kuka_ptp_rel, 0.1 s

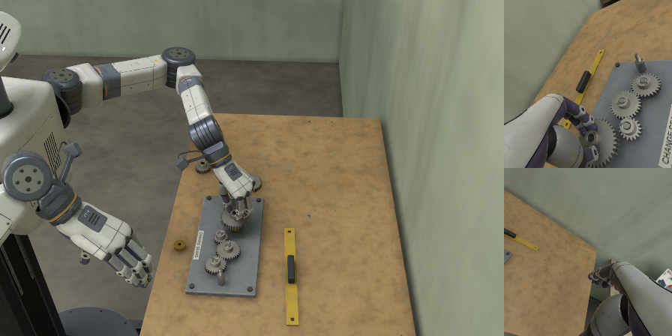R joints 104 69 -62 119 -94 100 -132, 456 -298 358, 0 0 -100, 100 0 0, 96, tips 15 -12 123, 21 106 124, 4 106 125, -13 107 122, -28 104 102. L joints 77 52 -85 115 58 -59 40, 540 144 78, 0 0 -100, -88 48 0, 16, tips 15 -30 124, 24 -61 126, 6 -61 125, -10 -42 56, -22 -41 51. Torso joints 689. Camera 840 -865 1105, -19 74 -64, 97 23 -1

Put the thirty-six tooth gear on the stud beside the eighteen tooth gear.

L: PTP_REL {A1 -0.07, A2 0.21, A3 -0.08, A4 -0.30, A5 0.93, A6 0.94, A7 -2.04}
L: GRIP(1.3)
